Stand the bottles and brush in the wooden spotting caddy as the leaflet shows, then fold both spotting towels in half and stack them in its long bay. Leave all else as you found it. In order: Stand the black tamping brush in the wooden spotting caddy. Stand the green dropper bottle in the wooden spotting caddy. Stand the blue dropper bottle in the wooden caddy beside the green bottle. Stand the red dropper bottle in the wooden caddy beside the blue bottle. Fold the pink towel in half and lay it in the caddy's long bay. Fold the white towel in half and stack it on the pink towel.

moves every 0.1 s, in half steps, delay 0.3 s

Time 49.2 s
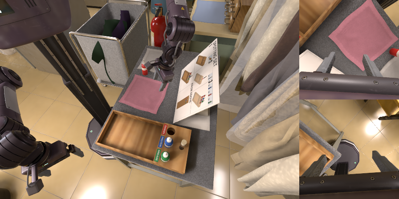C555 R414632274500600500415500448110e353588339 L501633369475597505471487595066e513527426

L473500617496556522500
L473504617496554522500
L471512610494548521500
L472518600495542519500
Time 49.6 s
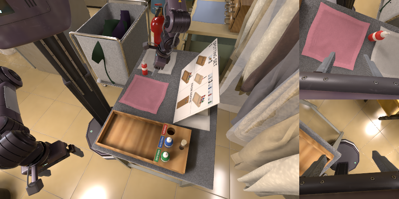C555 R414632274500600500415500448110e353588339 L496632395466593517517488598066e511515432

L473524573496530513500
L477526543495518509500
L486516519498510506500
hold
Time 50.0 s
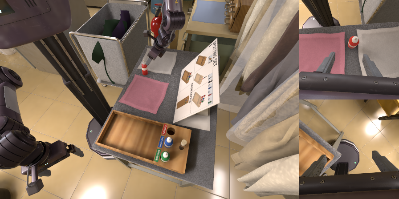C555 R414632274500600500415500448110e353588339 L491636418460588527550497586066e510509434

L498498499501500498500
hold
hold
L490520507
